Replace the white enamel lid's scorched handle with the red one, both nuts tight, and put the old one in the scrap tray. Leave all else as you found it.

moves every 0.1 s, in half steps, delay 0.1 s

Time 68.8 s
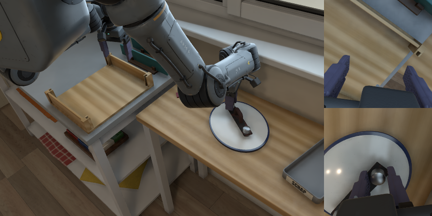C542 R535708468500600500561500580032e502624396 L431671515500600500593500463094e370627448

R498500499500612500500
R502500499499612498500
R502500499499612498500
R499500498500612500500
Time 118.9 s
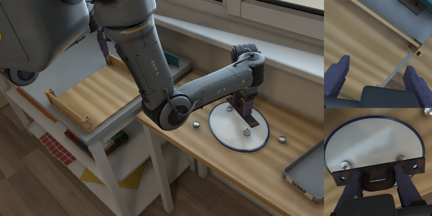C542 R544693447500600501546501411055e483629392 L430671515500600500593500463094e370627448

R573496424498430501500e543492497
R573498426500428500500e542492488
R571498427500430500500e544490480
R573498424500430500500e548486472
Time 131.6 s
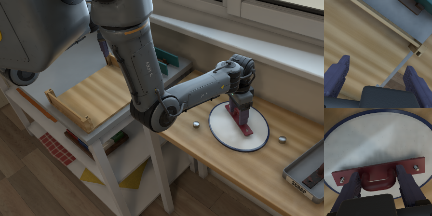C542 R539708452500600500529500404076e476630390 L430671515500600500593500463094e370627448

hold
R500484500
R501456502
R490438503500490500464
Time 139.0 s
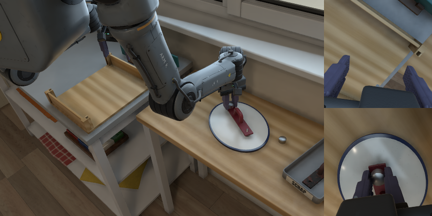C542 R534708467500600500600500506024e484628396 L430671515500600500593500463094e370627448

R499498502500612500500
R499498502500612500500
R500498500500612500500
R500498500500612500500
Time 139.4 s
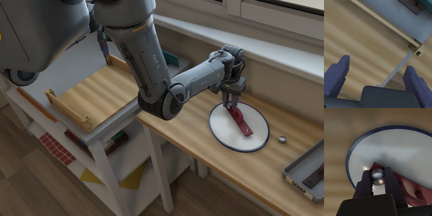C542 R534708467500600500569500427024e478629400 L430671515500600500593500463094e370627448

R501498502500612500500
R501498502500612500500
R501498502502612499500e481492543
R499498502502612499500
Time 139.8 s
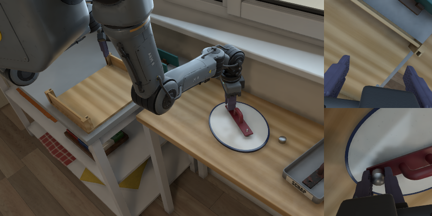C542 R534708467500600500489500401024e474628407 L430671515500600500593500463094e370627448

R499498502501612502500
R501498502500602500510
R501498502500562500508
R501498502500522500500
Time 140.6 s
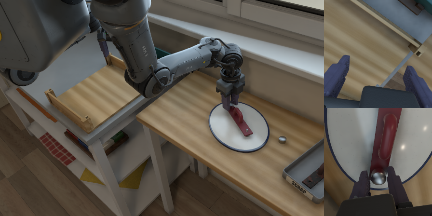C542 R534708467500600500419500441032e471625417 L430671515500600500593500463094e370627448

R500500500500452500500
R500500500500410500500
R499500498500390500500
R500500500500388500500
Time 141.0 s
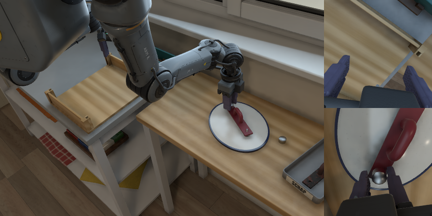C542 R534708467500600500455500411032e474627409 L430671515500600500593500463094e370627448

R500500500500388500500
R500500500500388500500
R499500498501388502500
R500500500502390501500
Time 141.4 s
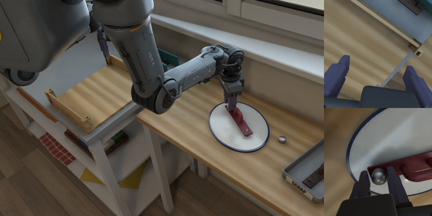C542 R534708467500600499540499409032e477628401 L430671515500600500593500463094e370627448

R502500499502390499500
R500500500500390500500
R500500500500390500500
R500500500501388502500
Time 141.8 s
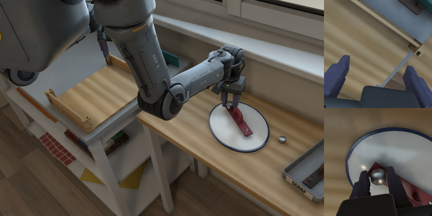C542 R534708467501600500596499471032e482629397 L430671515500600500593500463094e370627448

R500500500501388502500
R501500502500390500500
R501500502500390500500
R500500500500390500500
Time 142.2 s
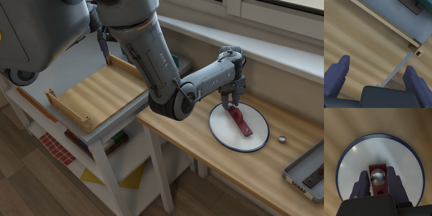C542 R534708467501600500584500554032e491627395 L430671515500600500593500463094e370627448

R500500500501390502500
R500500500501398502468
R500500500500436500500
hold
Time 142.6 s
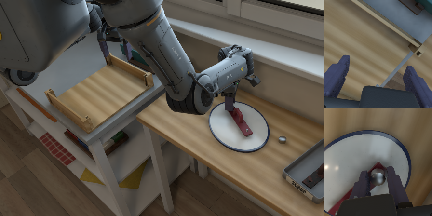C542 R534708467501600500520500598032e501624395 L430671515500600500593500463094e370627448

R498500501
hold
hold
hold
hold
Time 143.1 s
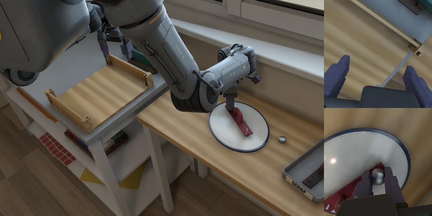C542 R534708467500600500517500599024e501624395 L430671515500600500593500463094e370627448

R501500502501548502500
R501500502501596502500
R498500501500612500500
R498500501500612500500
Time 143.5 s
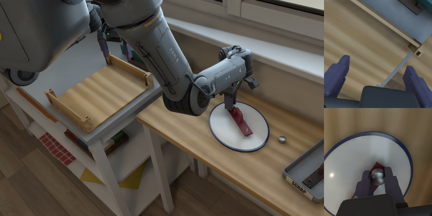C542 R534708467500600500568500573024e493626395 L430671515500600500593500463094e370627448

R498500501500612500500
R498500501500614500500
R500500500500614500500
R500500500500612500500
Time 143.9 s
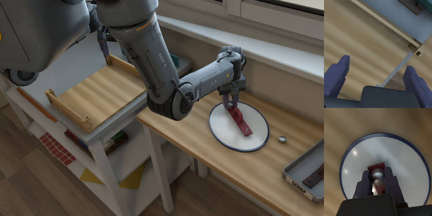C542 R534708467500600500600500495024e484628397 L430671515500600500593500463094e370627448

R500500500500612500500
R500500500500614500500
R500500500500614500500
R500500500500612500500
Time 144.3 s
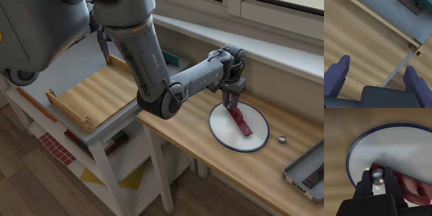C542 R534708467500600500561500421024e479629400 L430671515500600500593500463094e370627448

R500500500500612500500
R500500500500614500500
R498500501500614500500
R498500501500612500500
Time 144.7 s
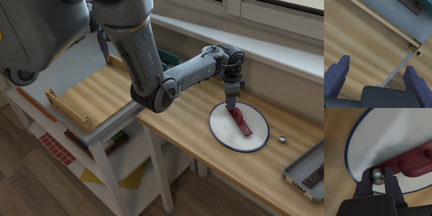C542 R534708467500600500479500402024e475628407 L430671515500600500593500463094e370627448

R500500500500612500500
R501500502500604500510
R498500501500564500508
R498500501500522500500
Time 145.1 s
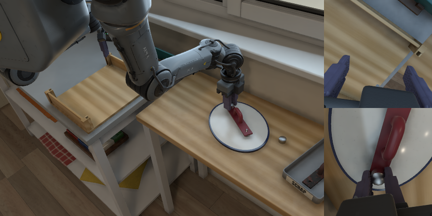C542 R534708467500600500421500439024e472625416 L430671515500600500593500463094e370627448

hold
R502500499500492500500
R502498501500452500500
R502498501500408500500
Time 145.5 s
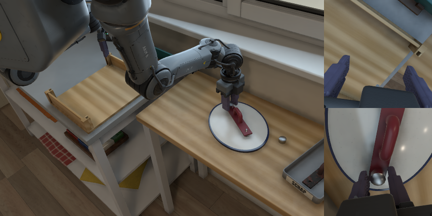C542 R534708468500600500430500429034e472626414 L430671515500600500593500463094e370627448

R499502498500390500500
R499502498502388499500
R500500500502388501500
R500498500501390502500
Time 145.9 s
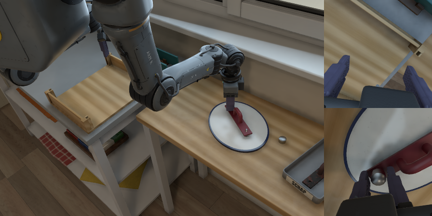C542 R534708467500600500509500400032e475628405 L430671515500600500593500463094e370627448

R500500500500390500500
R500500500502388499500
R500500500500390500500
R500500500500390500500
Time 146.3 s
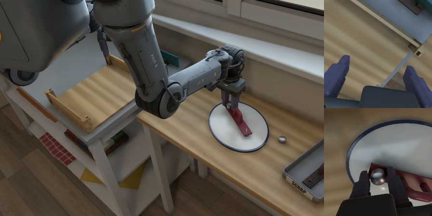C542 R534708467500600500582500442032e480629399 L430671515500600500593500463094e370627448

R500500500501390502500
R500500500501390502500
R501500502502388499500
R500500500500388500500
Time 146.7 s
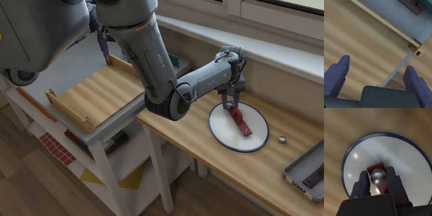C542 R534708468501600500597499525032e487628396 L430671515500600500593500463094e370627448

R499500498501390502500
R501500502501390502500
R501500502500390500500
R500500500500398500468
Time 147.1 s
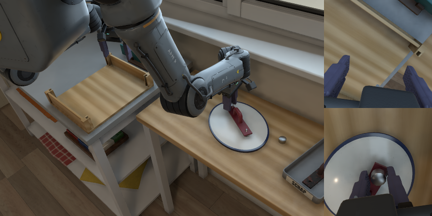C542 R534708468501600500544500590032e497625395 L430671515500600500593500463094e370627448

R499500498501436502500
R500498500501480502500
hold
hold
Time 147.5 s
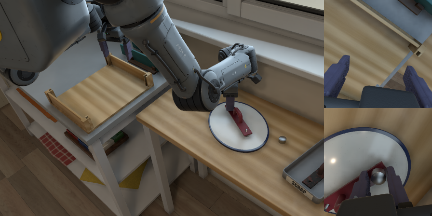C542 R534708467500600500517500599025e502624395 L430671515500600500593500463094e370627448

hold
hold
hold
R500502500500548500500e469512500
R501502502500596500500
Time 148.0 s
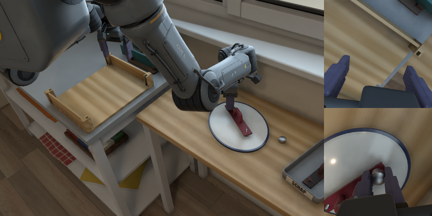C542 R534708467500600500531500595024e499625395 L431671515500600500593500463094e370627448

R498502501500612500500
R498502501500612500500
R498502501500614500500
R498502501500614500500
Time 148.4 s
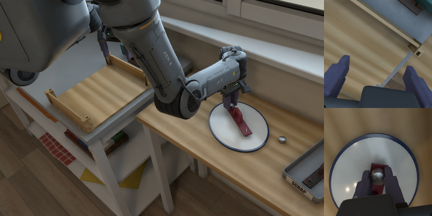C542 R534708467500600500592500538024e488628396 L430671515500600500593500463094e370627448

R498502501500614500500
R500502500500614500500
R498502501500614500500
R498502501500614500500
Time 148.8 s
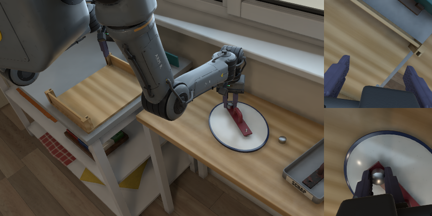C542 R534708467500600500589500454024e481629398 L430671515500600500593500463094e370627448

R498502501500612500500
R498502501500614500500
R498502501500614500500
R498502501500614500500
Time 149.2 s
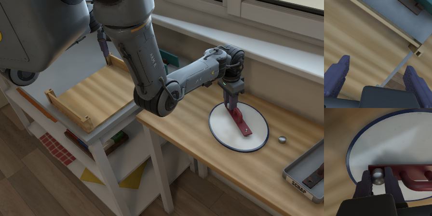C542 R534708467500600500523500403024e476628403 L430671515500600500593500463094e370627448

R498502501500614500500
R498502501502614499500
R500502500502614499500
R498502501500604500510
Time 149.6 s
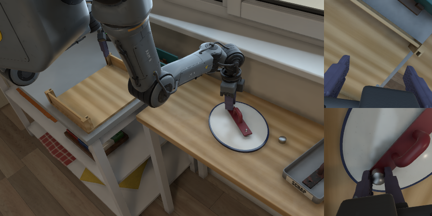C542 R534708467500600500440500420024e473626412 L430671515500600500593500463094e370627448

R498502501500564500508
R498502501500524500500
hold
hold
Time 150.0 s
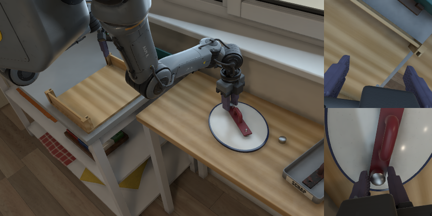C542 R534709467500600500419500441034e472625416 L430671515500600500593500463094e370627448

hold
R500498500502492499500
R500500500500452500500
R500500500500410500500
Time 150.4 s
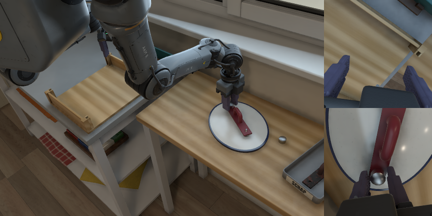C542 R534708468500600500430500428032e472626414 L430671515500600500593500463094e370627448

R501500498500392500500
R502500499500388500500
R500500500500388500500
R500500500501388502500
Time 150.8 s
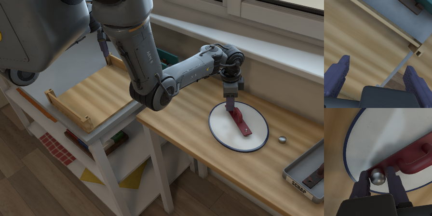C542 R534708467501600500508500400032e476628405 L430671515500600500593500463094e370627448

R500502500501388502500
R500500500502388499500
R500500500502390499500
R500500500501390502500
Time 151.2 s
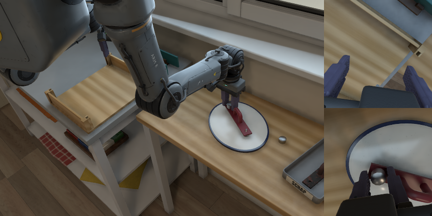C542 R534709467501600500582500442032e480629399 L430671515500600500593500463094e370627448

R502500499500390500500
R500500500500390500500
R498500499501390502500
R501498502501388502500
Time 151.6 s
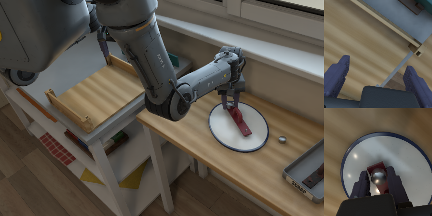C542 R534709467500600500597500525032e486628396 L430671515500600500593500463094e370627448

R502500501500388500500
R500500500500390500500
R500500500500390500500
R500500500501398502468
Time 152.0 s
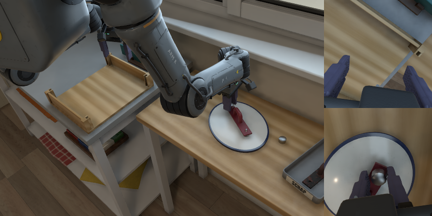C542 R534709467501600500543500590032e497625395 L430671515500600500593500463094e370627448

R500500500501438502500
R501500502501480502500
hold
hold
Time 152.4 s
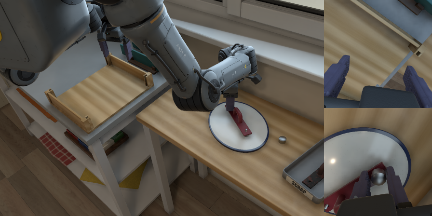C542 R534709467500600500517500599024e502624395 L430671515500600500593500463094e370627448

hold
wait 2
R500500500499548498500
R500500500499596498500e446518500
R498500501500612500500
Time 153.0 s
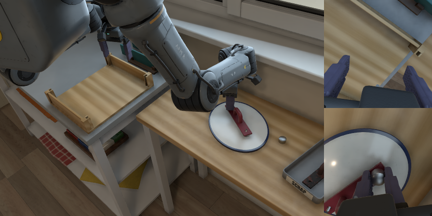C542 R534709467500600500541500591024e496626395 L431671515500600500593500463094e370627448

R498500501500612500500
R500500500500612500500
R500500500500614500500
R500500500500614500500
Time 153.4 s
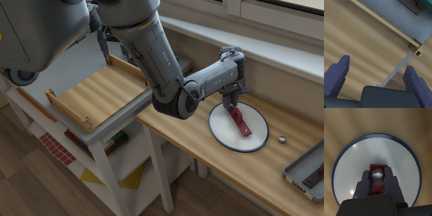C542 R534709467500600500596500528024e486628396 L430671515500600500593500463094e370627448

R500500500500614500500
R498500501500612500500
R498500501502612499500
R500500500502614499500
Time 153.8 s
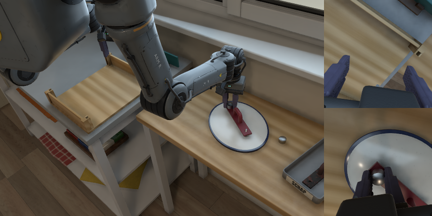C542 R534709467500600500584500445024e479629399 L430671515500600500593500463094e370627448

R500500500500614500500
R500500500500614500500
R500500500500612500500
R498500501500612500500
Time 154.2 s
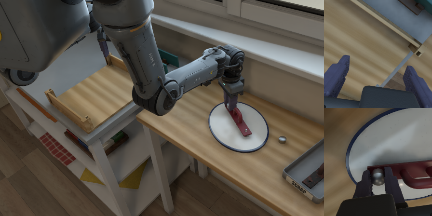C542 R534709467500600500511500401024e475628405 L430671515500600500593500463094e370627448

R499500502500614500500
R501500502500614500500
R501500502500604500510
R498500501500564500508
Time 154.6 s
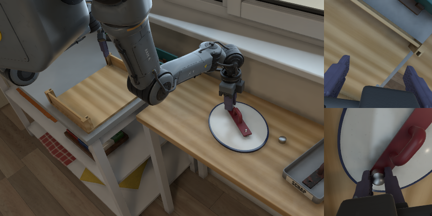C542 R534709467500600500432500427024e472625415 L430671515500600500593500463094e370627448

hold
hold
R502500501500492500500
R502500501502452499500
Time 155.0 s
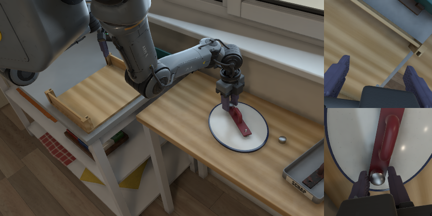C542 R534709467500600500420500440032e472625416 L430671515500600500593500463094e370627448

R500500500500410500500
R499500498500392500500
R500500500500388500500
R500500500500388500500
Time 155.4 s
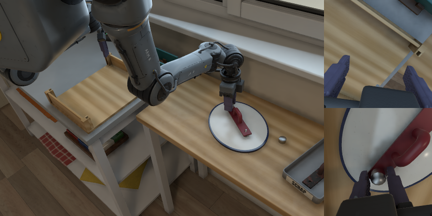C542 R534709467500600500476500403032e475627407 L430671515500600500593500463094e370627448

R500500500501388502500
R500500500501388502500
R502500499502390499500
R500500500500390500500
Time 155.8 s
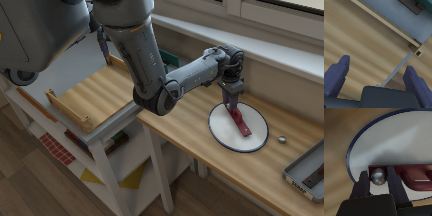C542 R534709467500600500559499419032e479629400 L430671515500600500593500463094e370627448

R500500500501390502500
R502500499501388502500
R500500500500388500500
R498500501500390500500
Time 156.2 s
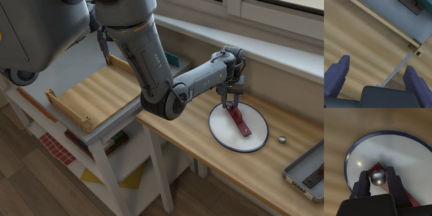C542 R534709467500600500600499493032e485628396 L430671515500600500593500463094e370627448

R500500500501390502500
R500500500501390502500
R501498502500390500500
R501500502500388500500
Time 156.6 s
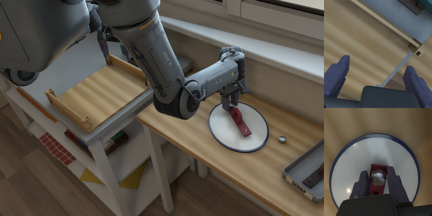C542 R534709467501600500570500571032e494626395 L430671515500600500593500463094e370627448

R500500500501396502468
R501500498501438502500
R500500500501480502500
hold
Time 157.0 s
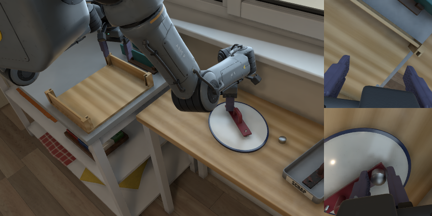C542 R534709467500600500517500599032e502624395 L431671515500600500593500463094e370627448

R499500502500502500500
hold
hold
hold
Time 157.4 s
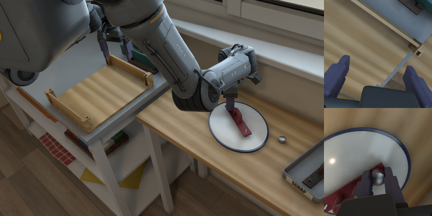C542 R534709467500600500517500599024e502624395 L430671515500600500593500463094e370627448

R501500502500544500500
R501500502500586500500
R498500501500600500500
R500500500500602500500
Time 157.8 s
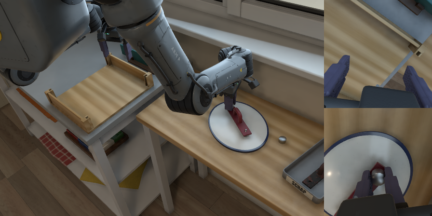C542 R534709467500600500563500577024e495626395 L430671515500600500593500463094e370627448

R500502500500602500500
R500502500500602500500
R500502500500602500500
R500502500500602500500
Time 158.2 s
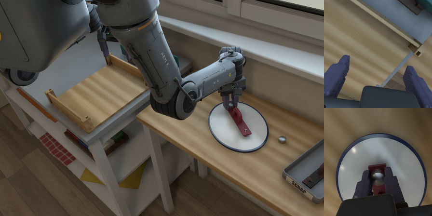C542 R534709467500600500600500510024e486628396 L430671515500600500593500463094e370627448

R498502499500600500500
R498502499500602500500
R499502498500602500500
R500502500500602500500
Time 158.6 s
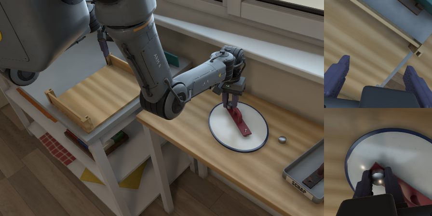C542 R534709467500600500578500437024e480629399 L430671515500600500593500463094e370627448

R500504500500602500500
R498504501500602500500
R498504501500602500500
R498504501500602500500
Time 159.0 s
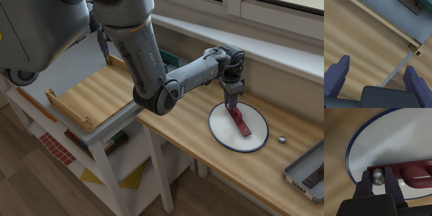C542 R534709467500600500511500401024e476628404 L430671515500600500593500463094e370627448

R498504501500602500500
R498504501500600500500e482490546
R498504501500602500500
R498504499500596500500
